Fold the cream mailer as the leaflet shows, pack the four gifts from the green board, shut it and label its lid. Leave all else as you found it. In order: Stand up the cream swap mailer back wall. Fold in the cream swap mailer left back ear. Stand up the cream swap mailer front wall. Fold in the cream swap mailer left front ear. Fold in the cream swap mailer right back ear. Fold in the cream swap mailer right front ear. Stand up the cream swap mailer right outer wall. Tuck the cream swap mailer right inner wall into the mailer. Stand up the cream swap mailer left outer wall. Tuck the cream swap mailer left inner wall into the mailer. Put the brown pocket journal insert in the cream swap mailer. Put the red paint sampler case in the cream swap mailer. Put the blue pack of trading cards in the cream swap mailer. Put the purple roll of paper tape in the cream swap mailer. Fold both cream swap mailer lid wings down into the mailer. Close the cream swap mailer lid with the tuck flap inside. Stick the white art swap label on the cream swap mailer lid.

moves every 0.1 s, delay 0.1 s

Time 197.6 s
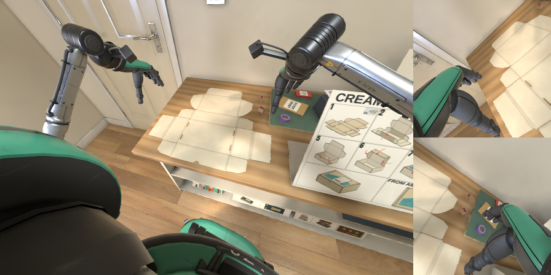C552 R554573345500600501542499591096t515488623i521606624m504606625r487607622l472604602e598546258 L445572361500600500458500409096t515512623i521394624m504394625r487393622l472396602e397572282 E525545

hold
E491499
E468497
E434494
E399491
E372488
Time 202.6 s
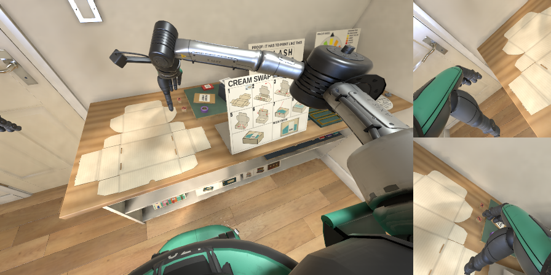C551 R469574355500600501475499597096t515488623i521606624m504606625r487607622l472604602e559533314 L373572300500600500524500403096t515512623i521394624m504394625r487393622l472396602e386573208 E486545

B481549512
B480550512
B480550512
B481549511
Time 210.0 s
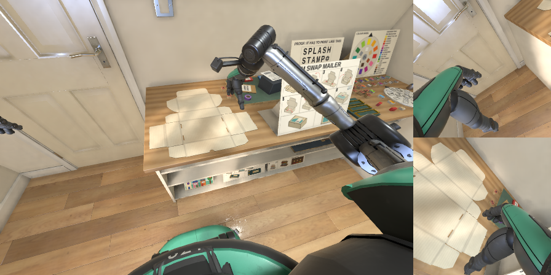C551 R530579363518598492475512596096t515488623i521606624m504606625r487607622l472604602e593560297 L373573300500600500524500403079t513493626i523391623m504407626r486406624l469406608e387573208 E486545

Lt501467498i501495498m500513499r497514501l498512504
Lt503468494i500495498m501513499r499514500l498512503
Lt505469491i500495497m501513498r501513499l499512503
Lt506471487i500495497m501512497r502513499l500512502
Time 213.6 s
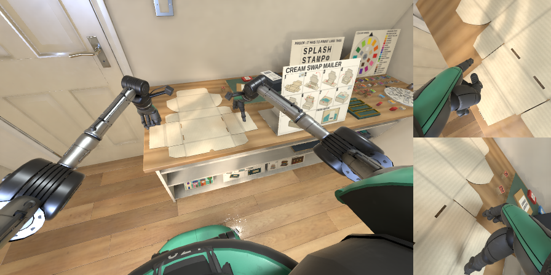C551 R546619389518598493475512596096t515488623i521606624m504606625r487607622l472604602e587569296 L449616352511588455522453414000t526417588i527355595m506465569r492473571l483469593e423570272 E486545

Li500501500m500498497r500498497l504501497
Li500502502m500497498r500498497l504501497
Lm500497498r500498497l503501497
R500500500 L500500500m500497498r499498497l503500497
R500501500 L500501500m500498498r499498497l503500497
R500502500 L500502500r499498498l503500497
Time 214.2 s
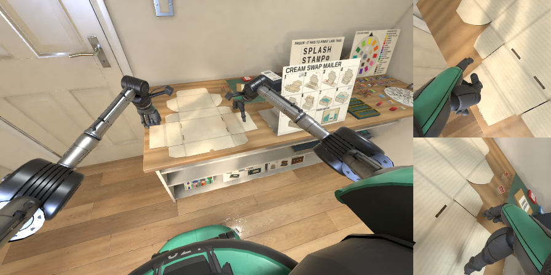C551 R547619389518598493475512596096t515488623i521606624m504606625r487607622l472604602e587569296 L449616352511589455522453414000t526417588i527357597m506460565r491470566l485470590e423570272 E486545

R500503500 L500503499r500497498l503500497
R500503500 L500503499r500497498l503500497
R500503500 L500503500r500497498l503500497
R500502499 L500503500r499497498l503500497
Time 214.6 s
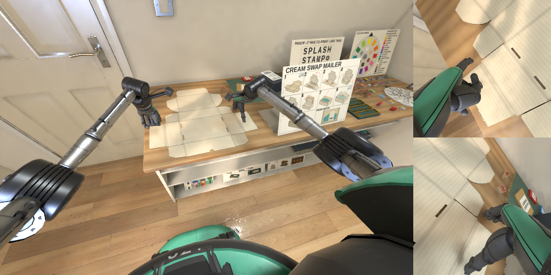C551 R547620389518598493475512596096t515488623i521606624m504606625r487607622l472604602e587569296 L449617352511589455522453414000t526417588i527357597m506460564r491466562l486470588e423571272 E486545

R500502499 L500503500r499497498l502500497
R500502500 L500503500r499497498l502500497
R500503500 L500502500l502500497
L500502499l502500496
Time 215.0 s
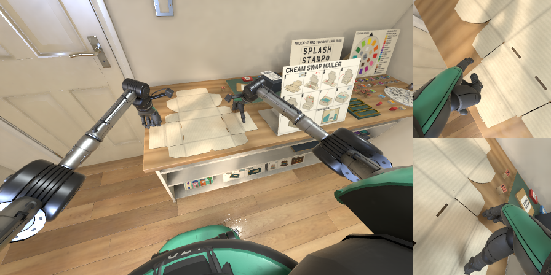C551 R546621389518598493475511596096t515488623i521606624m504606625r487607622l472604602e587570296 L449618352511589455522454414000t526417588i527357597m506460564r490462559l486471585e424571272 E486545

hold
L500501500l502500496
Ll502500496
L500500500499500500500i501500501
Ll502500496
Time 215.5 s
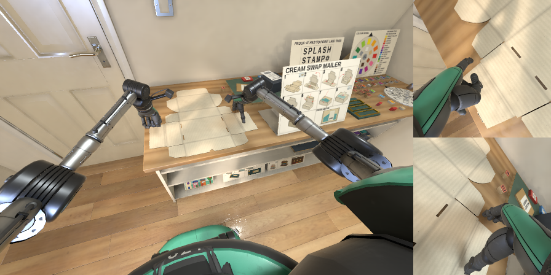C551 R546621389518598493475511596096t515488623i521606624m504606625r487607622l472604602e587570296 L449619352511589455522454414000t526417588i527356596m506460564r490462558l486471582e424571272 E486545

Rm501501500 Li501501501l502500496
R500502498 L501501499i501500499
R498502493 L503501495i501497495l502500496
R496502486 L504501489499500499500i500497496l502500496
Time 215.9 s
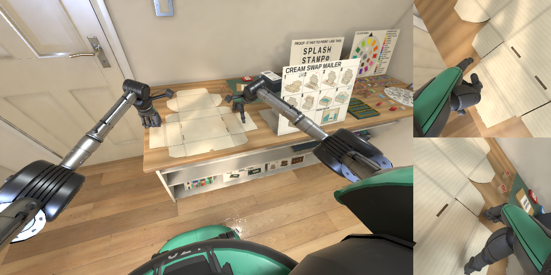C551 R546621388518598494475511596096t515488623i521606624m504608625r487607622l472604602e587570295 L449619351511588455522453414000t526417588i528354593m506460564r490461558l485471580e423572271 E486545

R494502478498500499500m501500501 L501501481i499500499l502500495
R494501472m501498501 L495500475i499504505
R492502469 L493500471i498507509l502500495
R493502469m501496501 L493501471i499504506
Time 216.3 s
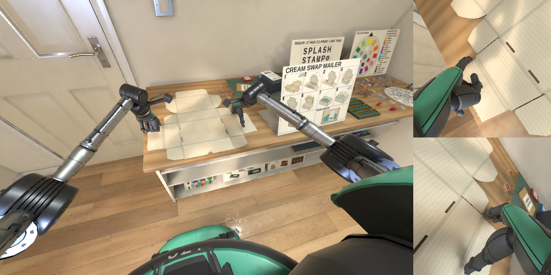C551 R543621377519598493475511596096t515488623i521606624m504609625r487607622l472604602e593571291 L448619341512589455522454414000t526417588i526356596m506460564r490461558l484471577e417577264 E486545

R492502470m501496501 L493502472i499504506r500501501l502500495
R493502471m501495501 L492502472i499505506
R492502471 L492502472i500505506l502500496
R492502471m500496501 L492502471i501500500l502500496
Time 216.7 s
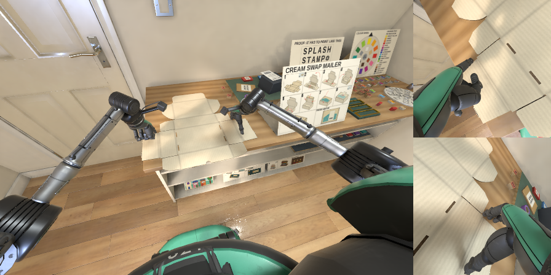C551 R541621368519598494475511596096t515488623i521606624m504607625r487607622l472604602e597572286 L445619331512589456522455414000t526417588i526357598m506460564r490462558l484472574e411581255 E486545

R492502471i501499501m500496501 L492502472i501497495l501500496
R492502471 L492502472l501500496
R492502471 L492502473i499496495
R493502475 L493501476i498496495l500499497
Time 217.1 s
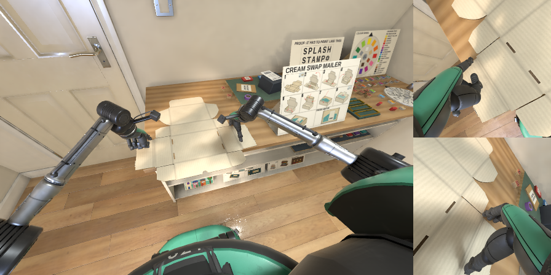C551 R537621357519598493475511596096t515488623i521605624m504605626r487607622l472604602e601572282 L442619320512589456522454414000t526417588i528354594m506460564r490462558l483472570e405583246 E486545

R496502484i501500500 L495501485i498496495l500499497
Li498497495
Rm501499500 Li500499498l500499497
Li501499499l500499497
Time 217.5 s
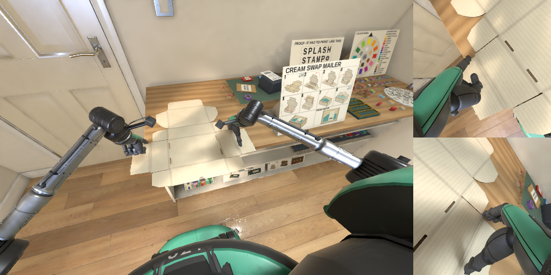C551 R536621353519598493475511596096t515488623i521604625m504605626r487607622l472604602e602572281 L441619316512588455522453414000t526417588i526351590m506460564r490462558l482471567e403584243 E486545

Ri501502499 Li503499499
R494502497m501500500 L494500498i504499499l501498497
R485502495i500502499 L486500495i504502503l501498497
R477502492i500503499m501501500 L478500492i503503505
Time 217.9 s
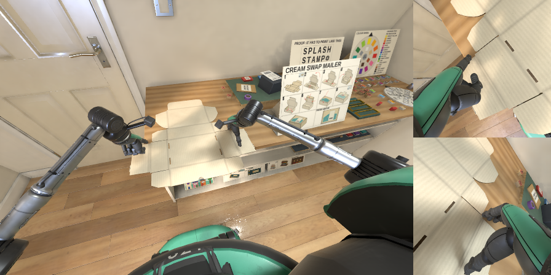C551 R533621352519598493475512596096t515488623i521603625m504605625r487607622l472604602e600573281 L437619315512588455522453415000t526417588i530351589m506460564r490462558l482469563e402583241 E486545

R474502492i501505498 L475500492i499506508l500498497
R475503492 L475500492i495506508
R477503493 L478500493l500498497
R483502494i501504498 L485500495l500498497
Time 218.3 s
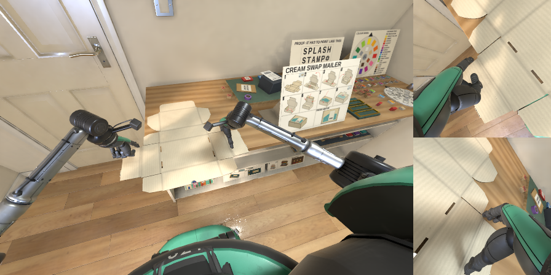C551 R524621349519598493476511596096t515488623i521604625m504606625r487607622l472604602e595577284 L428619312512588454522453415000t526417588i526357598m506460564r490462558l481467560e397581236 E486545

Li500500499
Ri501505498m501500500 Ll500498498
L500499500l500498498
Ll500498498
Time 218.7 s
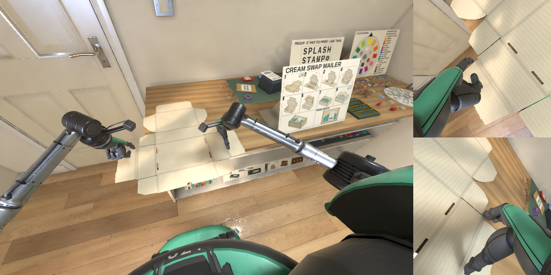C551 R523621349519598493475512596096t515488623i521605624m504606625r487607622l472604602e593578284 L427619312512588454522453415000t526417588i527357597m506460564r490462558l480465557e396581235 E486545

R498498499i501505498m501500501 L499497501l500498498
R494486498 L498491506l500498498
R485475494500500501500 L496484512500501500500l500498498
R471475486501500503500i500502500m499500500 L493480518502504499500
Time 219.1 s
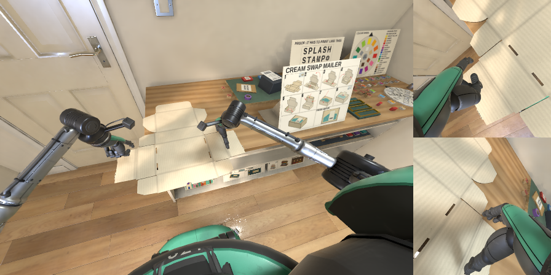C551 R519615347518598493475511596096t515488623i522607624m505606626r487607622l472604602e592577286 L426615315511588454521453414000t526417588i527357596m506460564r490462558l479463555e396580237 E486545

R459485477502499505500i499500500 L490481522504509498500
R452493472502499505500i500499500e475512505 L487491521507514498500
R450498470502500506500e473513504 L485502519510518497500
R450500470502500506500 L484509516511520497500
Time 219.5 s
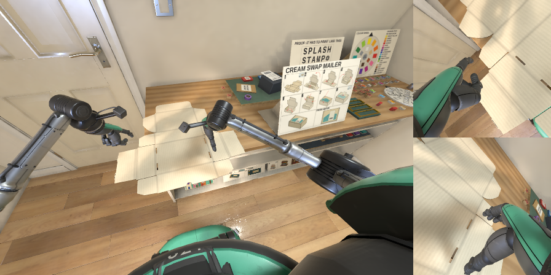C551 R499613336510599496474507596096t515488623i521606624m504606626r487607622l472604602e582582288 L420613323506592462501462408000t526417588i527357596m506460564r490462558l479462555e396577240 E486545

R450500470503500506500 L483510516511521497500
R450500470503500506500 L483510515511521497500
R450502471502499506500 L484510516511520496500
R451508473502499505500 L484510516511520496500
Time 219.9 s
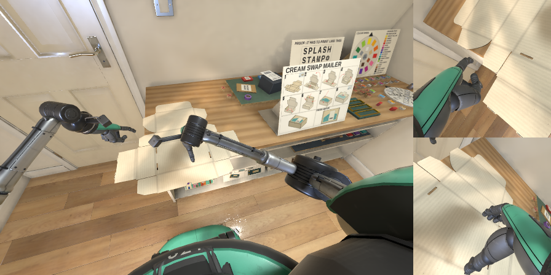C551 R479613325502600499473501596096t515488623i521606624m504606626r487607622l472604602e568588287 L414617330501597475472476407000t526417588i527357596m506460564r490462558l479462555e394577238 E486545

R454514477502500504500e466509496 L484509516511520497500
R463521484 L484509516511520497500
R474523490502500502500 L484509516511520497500
R487518494505499502500 L484510516510520497500
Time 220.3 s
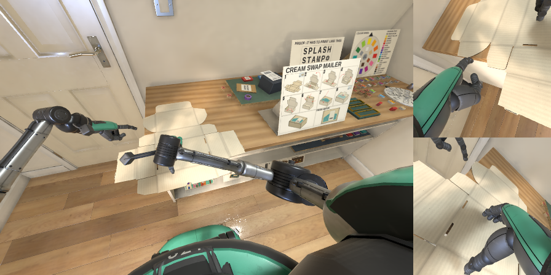C551 R466620319500600501473498596096t515488623i522606624m504606626r487607622l472604602e557591285 L408620337501599488449490414000t526417588i527357596m506460564r490462558l479462555e395577240 E486545

R497509496511499503500 L484510515510520497500
R502502496516500505500 L485510515510520497500
R503501495518500506500 L488512514509517498500
R502501495518500505500 L497514510506511499500
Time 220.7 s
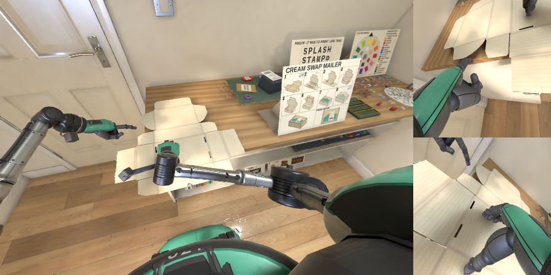C551 R465622318494598520473479594096t515487623i522606624m504607626r487607622l472604602e560593282 L402624343503600500428503430000t526417588i527357596m506460564r490462558l479462555e398575248 E486545

R502501496515500504500 L504514505
R501501498509500502500 L505509502
Rt500501500m500499499
hold
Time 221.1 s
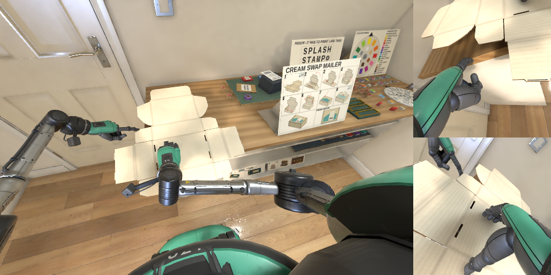C551 R465622317490594534474465590096t515487623i522606624m504607625r487607622l472604602e562594280 L403628345503600503426504433000t526417588i527357596m506460564r490462558l479462555e400576249 E486545

hold
hold
Rt500502501m500500501
R501501500
Rt501503501 L505500501500502500500
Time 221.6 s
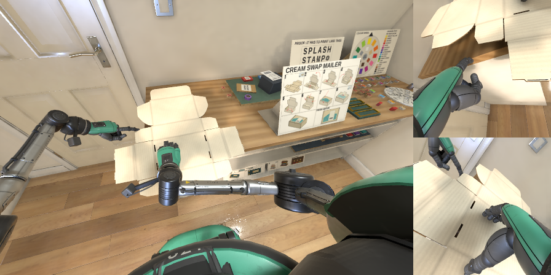C551 R465622317490594534474465590096t515487623i522606624m504606625r487607622l472604602e562594280 L403628345503600503426504433000t526417588i527357596m506460564r490462558l479462555e400576249 E486545

L517501503501506500500
L529502506501508499500
L538503509501508498500
Rm501500500 L540502510502506497500
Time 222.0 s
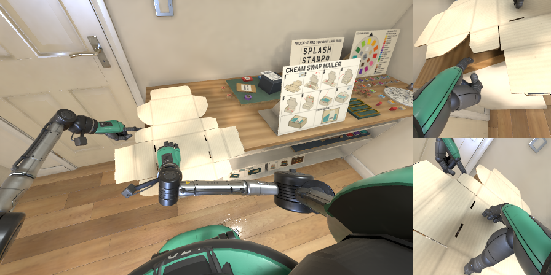C551 R465622317490594533474465590096t515488623i522606624m504607625r487607622l472604602e562594280 L413629347505600503420506440000t526417588i527357596m506460564r490462558l479462555e403577252 E486545

L538503508503506495500
L530503505505505493500
L519504501506504490500i500500501
R501501502498500500500t501503501 L511504498506503490500i501503504
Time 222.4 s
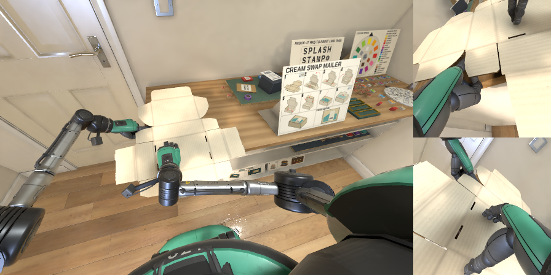C551 R465622317490594533474465590096t515487622i522606624m505607625r487607622l472604602e562594280 L426630350517598510417519447000t526417588i526357597m506460564r490462558l479462555e408580253 E486545

R500501504492500498500t501504501e497496505 L504503497504502494500i501504505
R500502505487501496500t501505501e493495507 Li501503504
R500503507484501495500m499500500e490496507 Li502499500
R500505506482500495500t501504501m499500500e490498506 Li502495495
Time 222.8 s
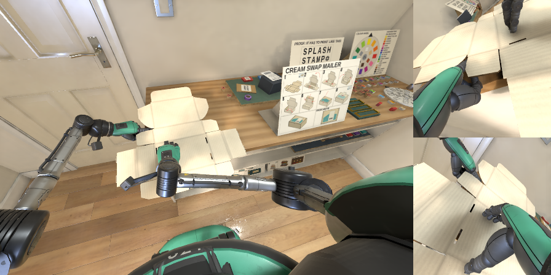C551 R465622318494598520474480594096t515489623i522606624m505606625r487607622l472604602e560593283 L427631349520597511417523448000t526417588i526360601m506460564r490462558l479462555e409581253 E486545

R500506506483500495500t501503500e490498506 Li502496496
R500506504486500496500 Li502496496
R501506502491500497500 L500497501i501496496
R501506501495500499500t501501500 Li499496495
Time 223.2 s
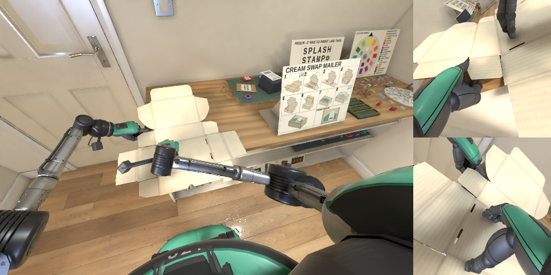C551 R464622319499600504473496596096t516492623i522606624m504607624r487607622l472604602e556592284 L427631349519598511417522449000t526417588i528358600m506460564r490462558l479462555e409581253 E486545

Rt500498501 L500497501501500499500i497496495
Rt499497501m500499502 Li496496495
Rt499497500 Li496496495
Rt499497499m501498502
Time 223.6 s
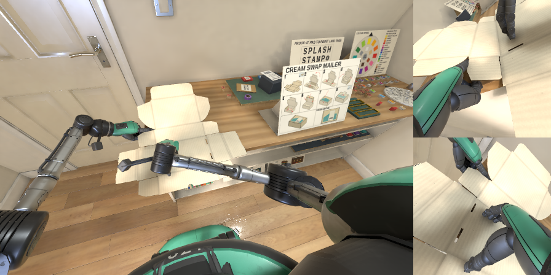C551 R464622319498600504473496596096t516490624i522606624m503608625r487607622l472604602e556592284 L427631349519597512417522449000t526417588i524357598m506460564r490462558l479462555e409582253 E486545

Rt499497499m501497502 Li499497495
Rt499497499 Li502497495
Rm501496502 Li505497495
Rt500501500m502495502 Li507496494
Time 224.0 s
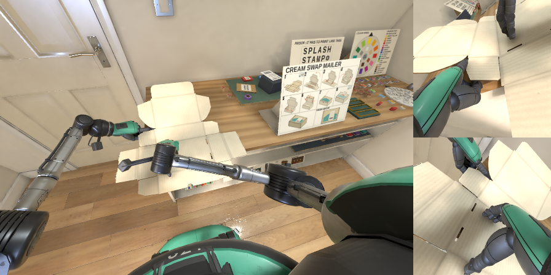C551 R464622319498600504473496596096t515487623i522606624m503609625r487607622l472604602e556592284 L427631349519597512417523449000t526417588i526358597m506460564r490462558l479462555e409581253 E486545

Li507495494
Rm502494502 Li505497496
Li501499500
Rm502493502 Li496500501
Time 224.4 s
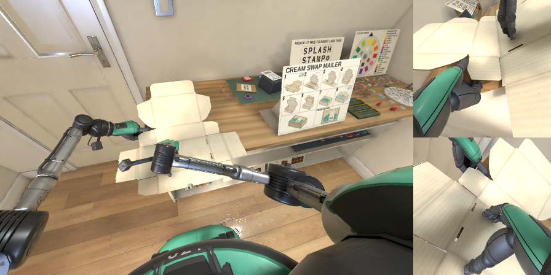C551 R464623319498600503473496596096t515487622i522606624m503609625r487607622l472604602e556592284 L427631349520597512417523448000t526417588i530356596m506460564r490462558l479462555e409581253 E486545

Li493500501
Rm502492502 Li491500500
R501506499t500502501m502492502 L499494495503503501500i493496495
R501508499m502491502 L498485489506506502500i497496495
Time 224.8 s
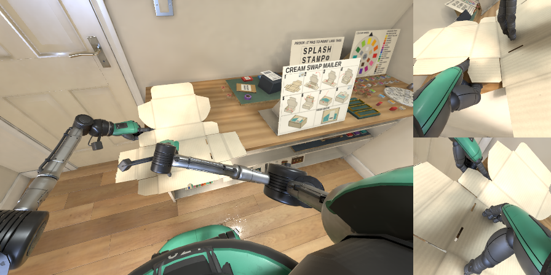C551 R464623319498600503473496596096t515487622i522606624m504608625r487607622l472604602e556592284 L427630349519597513416523450000t526417588i521357598m506460564r490462558l479462555e408582252 E486545

R501509498 L500476480508509505500i504496496
Rt500503501 L503472472509511508500i510497496
Rt500504501m502492502 L507477465503510509500i510497496e478498470
Rm502491502 L509486463493507509500i510497496
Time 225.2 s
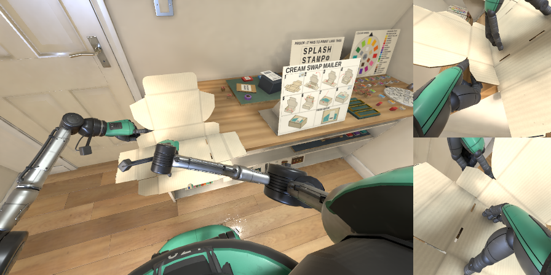C551 R464623319498600504473496596096t515486623i522606624m504608625r487607622l472604602e556592284 L427621339510597520409517462000t526417588i524356596m506460564r490462558l479462555e401583241 E486545

Rt501505501 L505493481486503509500i510498496
L498496510483500510500t502501498i510498495
Rt502506501 L493500530484498513500t502502499i510498495
Rt502506502 L490504536487498518500t502500498i505500499
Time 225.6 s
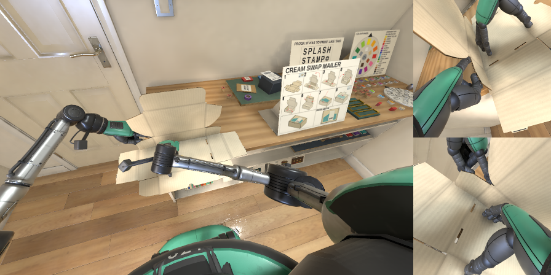C551 R464623319498600504473496596096t515487622i522606624m504607625r487607622l472604602e556592284 L426619338496600500408496461000t528418586i533354592m506460564r490462558l479462555e401577250 E486545

Rt502506502 L482504527489499522500t499499499i497502504
Rt501505501 L471498514490500524500i490502505
R501509499 L467493504492501523500t498499501i490502505
Rm501491502 L470493501493501519500i490505506
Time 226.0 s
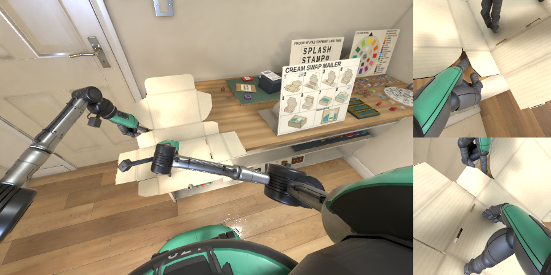C551 R464623319498600504473496596096t515488623i522606624m504607625r487607622l472604602e556592284 L414619344463592485416460464000t527417586i525356597m506460564r490462558l479462555e406568263 E486545

L480495501495501513500i494503503
L490498502i500501500
L497500501499500502500i505498498
Rt500503500 Li506498498
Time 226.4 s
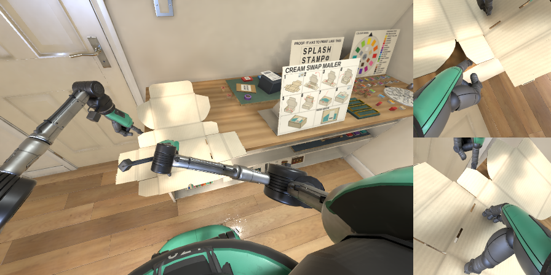C551 R464623319498600503473496596096t515489623i522606624m504607625r487607622l472604602e556592284 L410618344456588481419452466000t526417587i524357598m506460564r490462558l479462555e406565266 E486545

hold
Li501500499
hold
Rm501490502 L499501502
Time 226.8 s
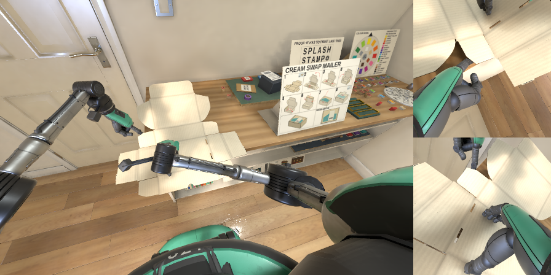C551 R464623319498600503473496596096t515489622i522606624m504607625r487607622l472604602e556592284 L410618344456588481419452466000t526417587i526357597m506460564r490462558l479462555e406565266 E486545

hold
L499501502
hold
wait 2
R507495497497500499500t500510504i500494502m500491502r500498500l500499501
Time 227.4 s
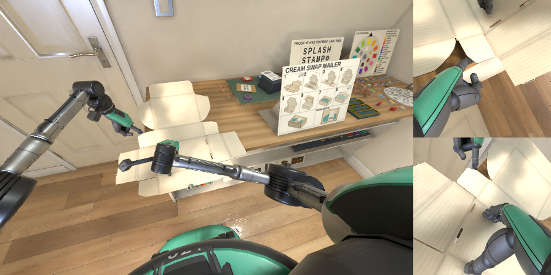C551 R464623319498600503473496596096t515489622i522606624m504607625r487607622l472604602e556592284 L410618344456588481419452466000t526417587i526357597m506460564r490462558l479462555e407565266 E486545

R513483496497499499500t500514503i499487502m500490501r500492500l500495503
R518475500498490499500t500510501i499484501m499489499r500488500l500492504
R520477505498480499500t500507499i500489500m500491499r500488500l500492504 Li500501502
R521485510499472500500t500502500i500499500m500500499l501493503 Li500503504
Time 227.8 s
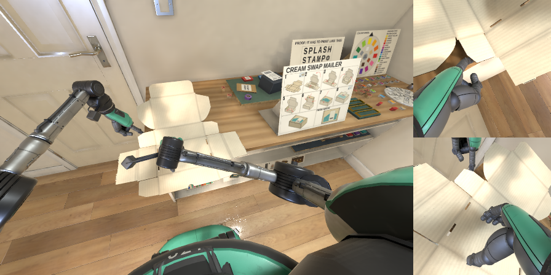C551 R471615319500600501461499592075t516502625i521590625m504593625r488595622l472597606e564589286 L410618344456588481419452466000t526417587i527357597m506460564r490462558l479462555e407565265 E486545

R519492512499468500500t500518500i500492501m500495500r500494500l501494502e542480511 Li500500501
R518495513499467500500t500503500i500499500m500499500r500497500l500501500 Li500499499
R518495513499467500500t500512499i500493500m500495500l500498501 Li501498497
R518496513499467500500t500492499i500503499m500499500 Li501497495
